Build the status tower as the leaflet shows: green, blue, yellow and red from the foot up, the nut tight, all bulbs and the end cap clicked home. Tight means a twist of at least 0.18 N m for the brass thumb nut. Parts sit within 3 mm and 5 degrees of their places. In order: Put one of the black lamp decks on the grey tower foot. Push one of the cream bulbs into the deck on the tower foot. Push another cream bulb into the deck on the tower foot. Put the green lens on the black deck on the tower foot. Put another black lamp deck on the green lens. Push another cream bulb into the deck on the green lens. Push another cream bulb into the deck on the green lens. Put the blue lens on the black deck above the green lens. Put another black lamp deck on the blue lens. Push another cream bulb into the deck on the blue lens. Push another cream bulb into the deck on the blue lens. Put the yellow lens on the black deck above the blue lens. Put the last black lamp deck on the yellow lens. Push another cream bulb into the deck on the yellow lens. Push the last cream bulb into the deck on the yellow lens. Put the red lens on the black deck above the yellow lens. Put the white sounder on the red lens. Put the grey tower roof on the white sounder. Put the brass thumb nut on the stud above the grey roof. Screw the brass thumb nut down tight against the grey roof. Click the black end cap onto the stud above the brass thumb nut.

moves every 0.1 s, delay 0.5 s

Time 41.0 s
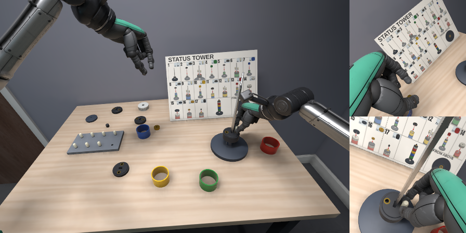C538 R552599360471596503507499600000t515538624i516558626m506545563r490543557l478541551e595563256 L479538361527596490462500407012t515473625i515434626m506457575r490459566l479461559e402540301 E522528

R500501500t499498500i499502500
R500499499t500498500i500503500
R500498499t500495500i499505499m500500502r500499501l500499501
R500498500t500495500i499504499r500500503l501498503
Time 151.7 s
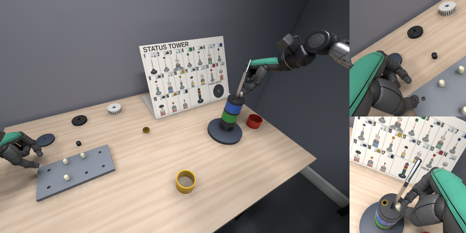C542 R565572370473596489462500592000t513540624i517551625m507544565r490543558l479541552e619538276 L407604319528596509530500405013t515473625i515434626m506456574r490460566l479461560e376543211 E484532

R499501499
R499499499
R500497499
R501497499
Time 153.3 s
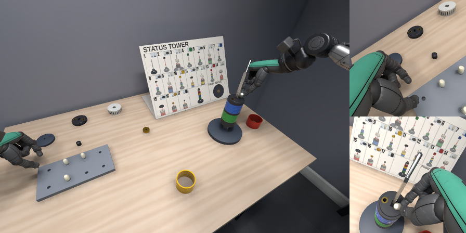C542 R566573370473596489461500592000t514540624i517551625m507544567r490542560l479540554e619538276 L407604319528596509530500405013t515473625i515434626m506456574r490460566l479461560e377543211 E484532

R500498500
hold
hold
Rt502505499i501495499
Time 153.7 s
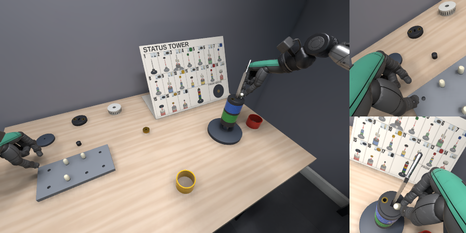C542 R566573370473596489461500592000t514540624i517551625m507544568r490542560l478540555e619538276 L407604319528596509530500405013t515473625i515434626m506456574r490460566l479461560e377543211 E484532

Rt502506498i501494498
Rt502507498i501494498m500500499r500500499l500500499
Ri501496499m500499500
Rm500500501r499500500l501500500
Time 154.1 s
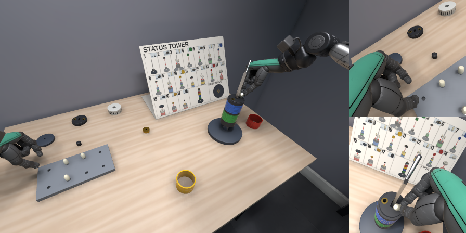C542 R565573370473596489461500592000t514540624i517551625m507544568r490542561l478540555e619538276 L407604319528596509530500405013t515473625i515434626m506456574r490460566l479461560e377543211 E484532

Rt501506499i500497499r500500501l501500501
R499500502m500500501
hold
R499499502t502505498i501497499
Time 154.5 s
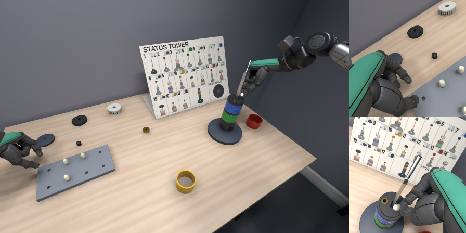C542 R565573370473596489461500592000t514539624i517549625m507544568r490542560l478540555e619538276 L407604319528596509530500405013t515473625i515434626m506456574r490460566l479461560e377543211 E484532

hold
hold
hold
hold
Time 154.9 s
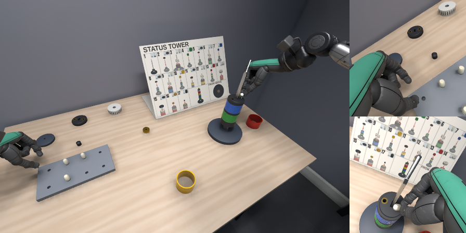C542 R565573370473596489461500592000t513540625i517550625m507544568r490542561l479540555e619538276 L407604319528596509530500405013t515473625i515434626m506456574r490460566l479461560e377543211 E484532

R500500498
R501500497
hold
hold
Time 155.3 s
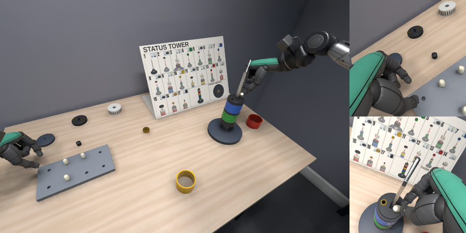C542 R565572371473596489461500592000t514540624i517551626m507544569r490542561l479540555e619538277 L407604319528596509530500405013t515473625i515434626m506456574r490460566l479461560e377543211 E484532

Rm500500499
Rt501504499
hold
R500499500
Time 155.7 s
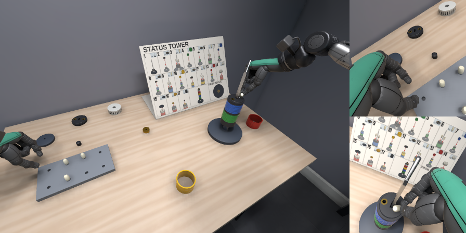C542 R565572370473596489461500592000t514540624i517551626m507544569r490542561l479540555e619538276 L407604319528596509530500405013t515473625i515434626m506456574r490460566l479461560e377543211 E484532

R500497500
R500497501i501497499
R499499501
R499503501
R500504501
R501504500t501503499
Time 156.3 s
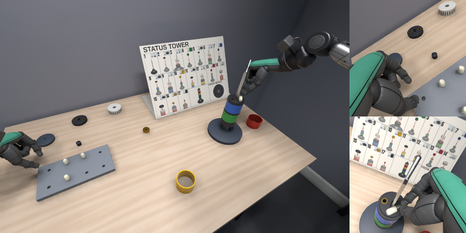C542 R565572370473596489461500592000t514540624i517551626m507544568r490542561l479540555e619538276 L407604319528596509530500405013t515473625i515434626m506456574r490460566l479461560e377543211 E484532

hold
hold
hold
R500500500
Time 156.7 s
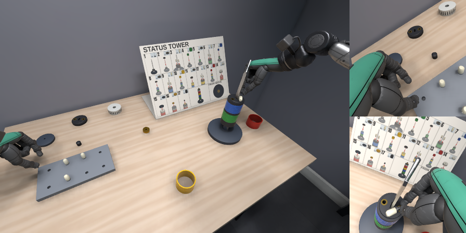C542 R565573370473596489461500592000t514541624i518552626m507544568r490542561l479540555e619538276 L407604319528596509530500405013t515473625i515434626m506456574r490460566l479461560e377543211 E484532

R500501500
R500503500
R500504500
R500504500
R500504500t501507497i500493497m500500501
R500504500t502515494i502485493m500501500r499500499
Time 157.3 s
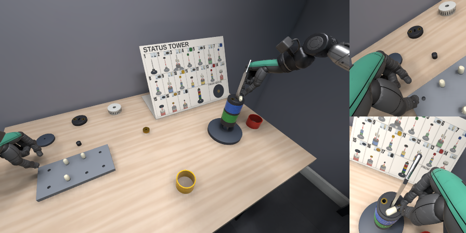C542 R565573370473596489461500592000t514540624i518551626m507544568r490542561l479540555e619538276 L407604319528596509530500405013t515473625i515434626m506456574r490460566l479461560e377543211 E484532

R500504499t503523490i504477489m500501498r499500498l500501498
R500505500m500500497r500500497
Ri505477489m500500497r500501497
Rm500500497l500501498
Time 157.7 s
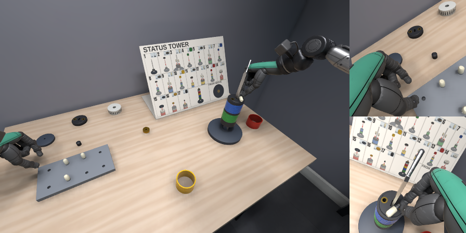C542 R565575370473596489461500592000t514541624i518550625m507544568r490542561l479540555e619539276 L407604319528596509530500405013t515473625i515434626m506456574r490460566l479461560e377543211 E484532

hold
R500504500t505514495i503484493m500500501r500499501l501500500
R500503500t504499499i500502499m500500506r500500503l500500503
R500501500t503488501i498514501r500499505l500498504
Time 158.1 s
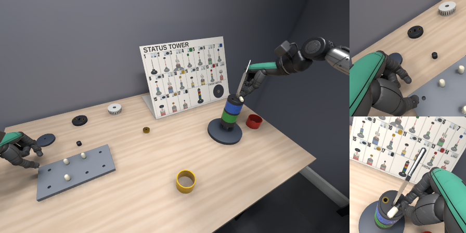C542 R565575371473596489462500592000t513543623i517550625m507544566r490542559l479541553e619539277 L407604319528596509530500405013t515473625i515434626m506456574r490460566l479461560e377543211 E484532

R500500500t503488501i498515501m500500506l501498506
R500498500i498511501m500500505l501497504
R500497500t500495501i499507500m500499504r500500502l501499503
Ri500502499m500500502r500500502l500500502
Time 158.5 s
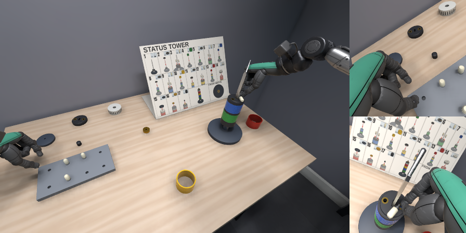C542 R565575371473596489462500592000t512543623i517551625m507544565r490542558l479542552e619539277 L407604319528596509530500405013t515473625i515434626m506456574r490460566l479461560e377543211 E484532

Ri500500499m500500501r500500502
Ri500499500r500500502
Rr500499501
Rr500499501
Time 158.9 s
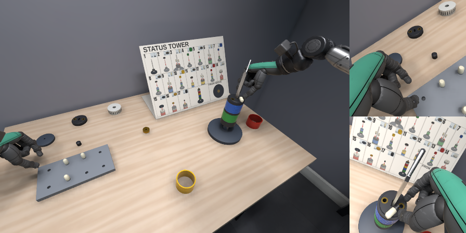C542 R565575370473596489461500592008t515531624i515564626m507544573r490541563l479539558e619539276 L407604319528596509530500405013t515473625i515434626m506456574r490460566l479461560e377543211 E484532

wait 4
R500499499
Rt500503500i500497500
Rt500506500i500495500
R500499500
Rt500505500i501495500
Rt500505500i501495500
Rt500505500i501495500
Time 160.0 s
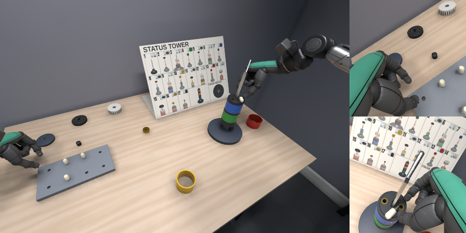C542 R565574370473596489461500592009t515530625i515564625m507544574r490540566l479539560e619539276 L407604319528596509530500405013t515473625i515434626m506456574r490460566l479461560e377543211 E484532

Rt500505500i500495500
Ri500496500
Rt501505498i501494498m500499499r500500499l500500499
Rt501509497i502491497m500500497r500500497l500500497
